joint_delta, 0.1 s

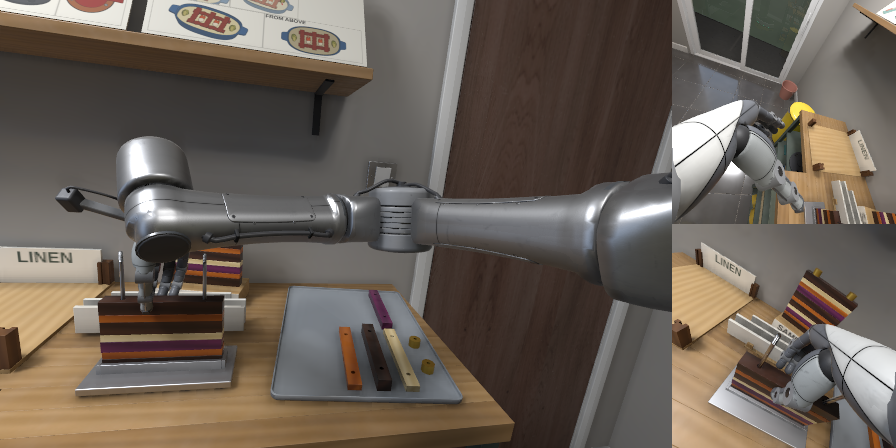R joints 74 35 -68 100 44 -99 112, 719 -61 137, 7 12 -99, 83 -56 -1, 30, tips 15 27 134, 25 73 135, 7 74 135, -11 74 131. L joints 93 82 -60 125 -108 88 -22, 575 230 370, 64 -49 -59, -36 -87 33, 104, tips 9 10 133, 25 -112 135, 7 -113 135, -11 -113 131. Torso joints 716. Base. Camera 195 89 386, 66 -72 -21, -72 -69 9

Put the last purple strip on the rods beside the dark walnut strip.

R530508520506532477490501t500500500i500500500m500500500r500501500 L499500500502499499502500 T501 B500500500
